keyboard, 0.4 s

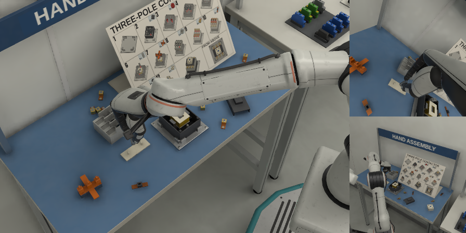R -124 1021 738, 0 100 0, -69 0 73, 1, tips 21 50 177, 22 81 179, 9 63 100, -14 58 89, -30 57 80. Base. Camera 1115, 0 79 62, 100 0 0

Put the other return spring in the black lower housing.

> d83 r29 w36 x1
